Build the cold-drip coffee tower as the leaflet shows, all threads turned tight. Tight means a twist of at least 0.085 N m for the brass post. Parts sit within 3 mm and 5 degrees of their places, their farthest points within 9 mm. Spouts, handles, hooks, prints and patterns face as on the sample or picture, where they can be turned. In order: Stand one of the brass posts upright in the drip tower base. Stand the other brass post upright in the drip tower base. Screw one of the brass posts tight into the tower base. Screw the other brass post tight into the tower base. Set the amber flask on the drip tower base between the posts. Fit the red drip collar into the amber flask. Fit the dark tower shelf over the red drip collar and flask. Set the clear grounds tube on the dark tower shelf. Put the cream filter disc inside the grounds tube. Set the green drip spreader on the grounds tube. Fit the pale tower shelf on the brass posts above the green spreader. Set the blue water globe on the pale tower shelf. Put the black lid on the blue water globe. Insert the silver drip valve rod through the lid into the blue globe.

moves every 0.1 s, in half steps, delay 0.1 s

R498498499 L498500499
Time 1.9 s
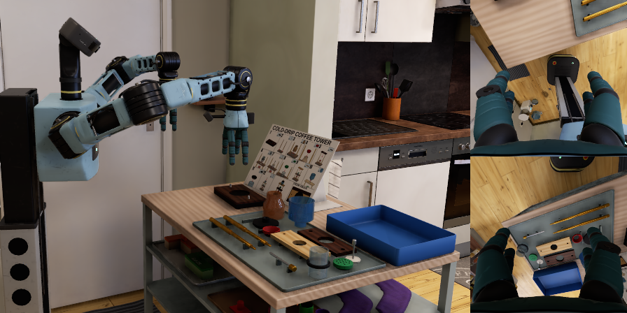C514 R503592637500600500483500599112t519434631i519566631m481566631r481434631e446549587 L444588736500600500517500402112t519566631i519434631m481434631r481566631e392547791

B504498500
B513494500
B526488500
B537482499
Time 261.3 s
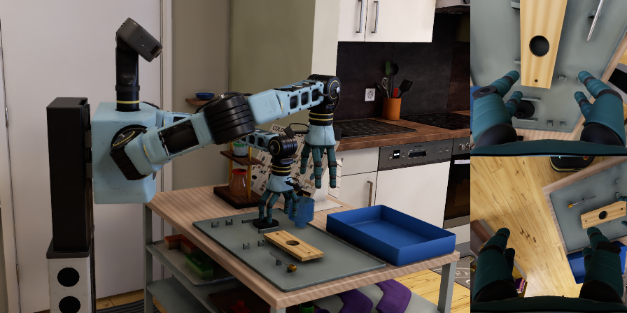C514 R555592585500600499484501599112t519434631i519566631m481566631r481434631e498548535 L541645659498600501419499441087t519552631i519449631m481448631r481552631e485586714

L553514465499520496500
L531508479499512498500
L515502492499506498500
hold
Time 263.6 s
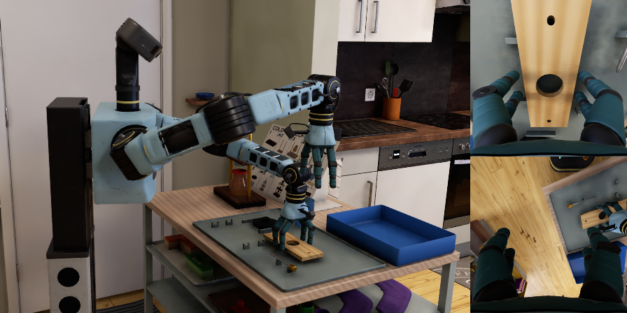C514 R555592585500600500484500599112t519434631i519566631m481566631r481434631e498549535 L551664654499600500413500451087t519552631i519449631m481448631r481552631e489594697

hold
hold
Lt500495500i500505500m500505500r500495500
hold
Lt500495500i500505500m500505500r500495500
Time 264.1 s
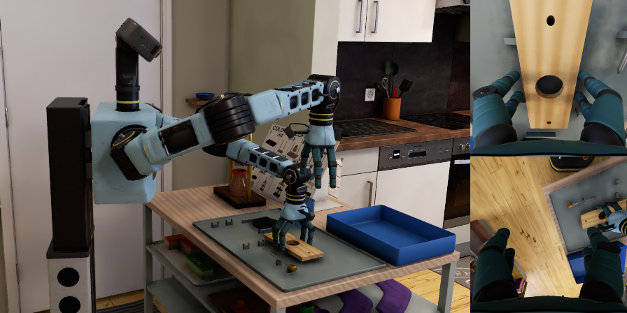C514 R555592585500600500484500599112t519434631i519566631m481566631r481434631e498549535 L551665654500600500413500451083t519549631i519451631m481450631r481550631e489594697

Lt500495500i500505500m500505500r500495500
Lt500495500i500505500m500505500r500495500
Lt500499500i500502500m500502500r500498500
Lt500494500i500510500m500510500r500490500
Lt500489500i500519500m500518500r500482500
Lt500485500i500524499m500523499r500477499
Li500523499r500478499
hold
L498500501501502498500
hold
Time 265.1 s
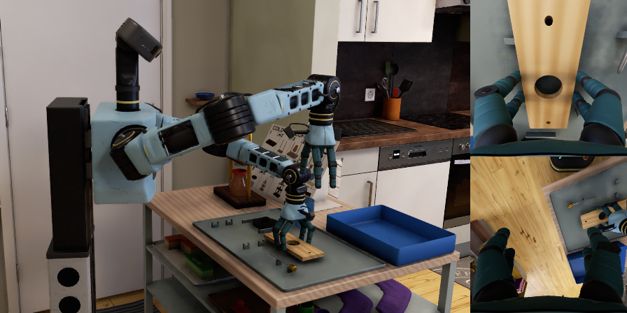C514 R555592585500600500484500599112t519434631i519566631m481566631r481434631e498549535 L551665654500600500413500451074t519545631i519455631m481455631r481545631e489594697

hold
L498500501500500500500
hold
hold
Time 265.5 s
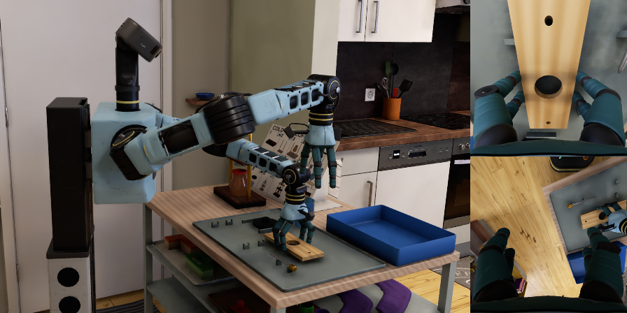C514 R555592585500600500484500599112t519434631i519566631m481566631r481434631e498549535 L551665654500600500413500451074t519545631i519455631m481455631r481545631e489594697

hold
L496488501
L496470501
L496450505
L498438514
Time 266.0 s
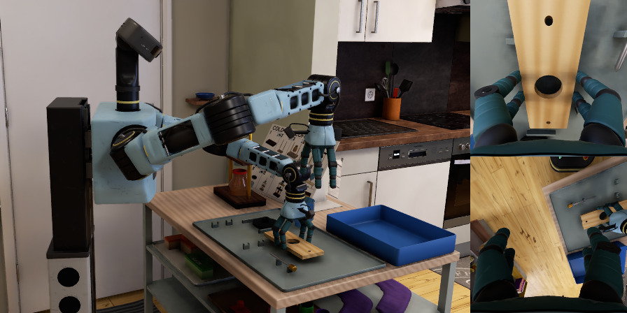C514 R555592585500600500484500599112t519434631i519566631m481566631r481434631e498549535 L550662654500600500413500451074t519545631i519455631m481455631r481545631e489593698

L497436534
L496444559
L495454579
L494462583
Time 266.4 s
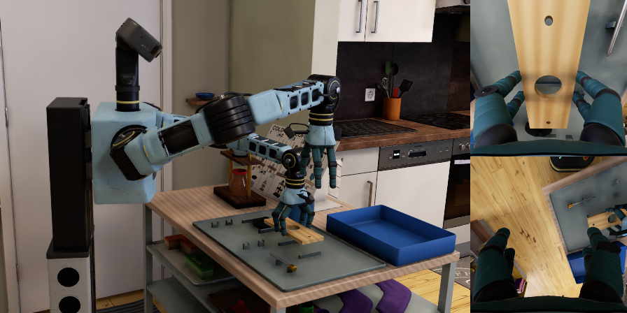C514 R555592585500600500484500599112t519434631i519566631m481566631r481434631e498549535 L550653660501600500413501451074t519545631i519455631m481455631r481545631e489589703

L494468575
L496474561
L495484542
hold
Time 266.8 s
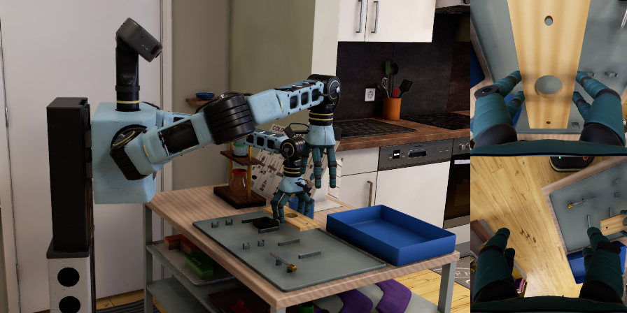C514 R555592585500600500484500599112t519434631i519566631m481566631r481434631e498549535 L550648672501600500413501451074t519545631i519455631m481455631r481545631e485586712

L497496510
hold
hold
L496498499
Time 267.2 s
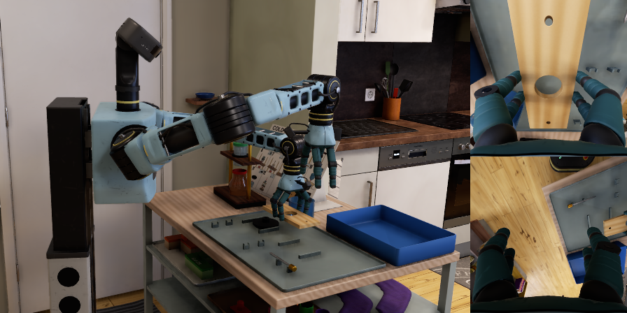C514 R555592585500600500484500599112t519434631i519566631m481566631r481434631e498549535 L550647673500600500413500451074t519545631i519455631m481455631r481545631e485586714

hold
R496492501e503494503 L496490499e501492496
R496480501e503482503 L498478501e501480496
R496462501e503466503 L498462501e501464496
R498448499e503452505 L498448501e503450497
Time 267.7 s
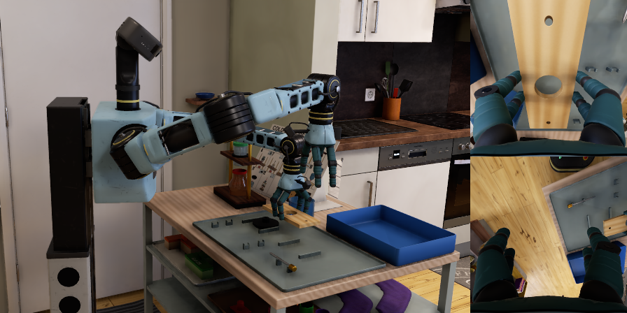C514 R555591585500600500484500599112t519434631i519566631m481566631r481434631e498548535 L550646673500600500413500451074t519545631i519455631m481455631r481545631e485585714

R498434499e502444507 L496434499e503442497
R498432499e502442507 L496432499e503440497
R496436501e502444507 L498436501e503442497
R496446501e503448505 L498444501e501448496
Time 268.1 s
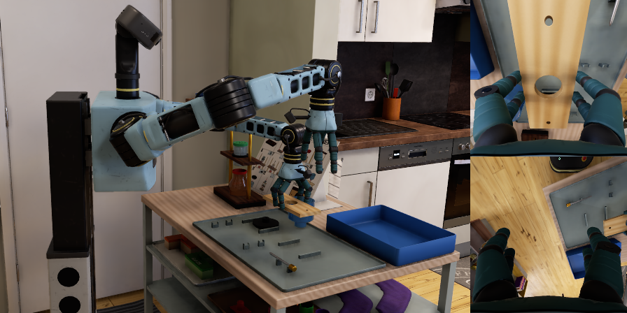C514 R555581585500600500484500599112t519434631i519566631m481566631r481434631e497539536 L550636673500600500413500451074t519545631i519455631m481455631r481545631e485576714

R496448501e503450505 L498448501e501450496
R498448501e503450505 L498448501e501452496
R498448501e503450505 L498446501e501450496
R496448501e503450505 L498446501e502450494
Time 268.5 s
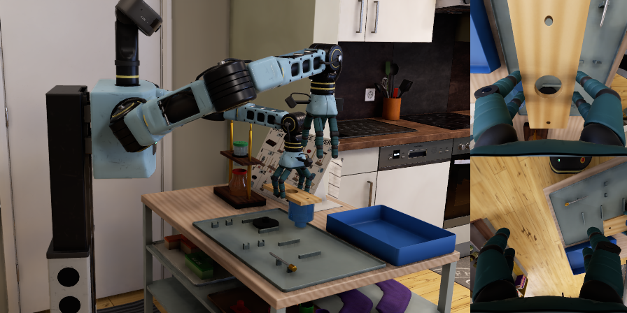C514 R555572585500600500484500599112t519434631i519566631m481566631r481434631e497530536 L550628673500600500413500451074t519545631i519455631m481455631r481545631e485567714

R496450501e503452503 L498450499e502450494
R496450499e503450503 L498448499e502450494
R498448499e503448503 L496446499e501448496
R498450499e503448503 L496450501e501448496
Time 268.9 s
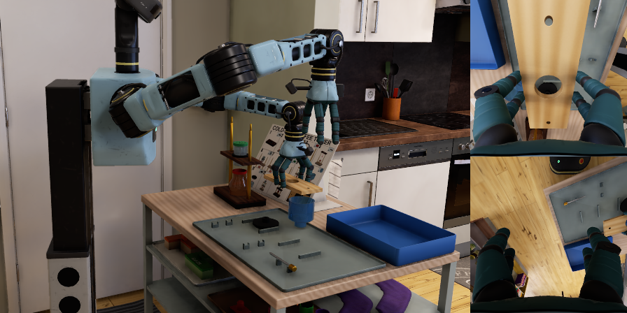C514 R555564585500600500484500599112t519434631i519566631m481566631r481434631e497522536 L550619673500600500413500451074t519545631i519455631m481455631r481545631e485558714

R496460501e503454503 L496460501e502456494
R496476501 Le501470496
hold
hold
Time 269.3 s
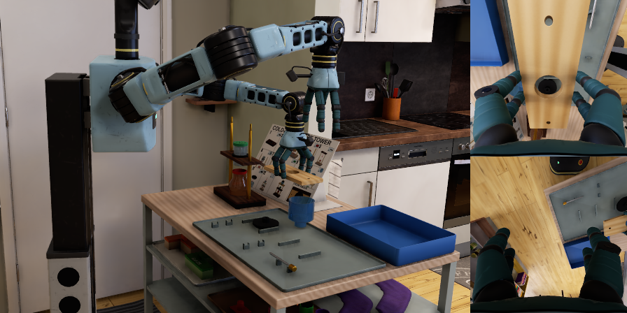C514 R555557585500600499484500599112t519434631i519566631m481566631r481434631e497514535 L550612673500600500413500451074t519545631i519455631m481455631r481545631e485551714

hold
hold
hold
L481492509500488500500
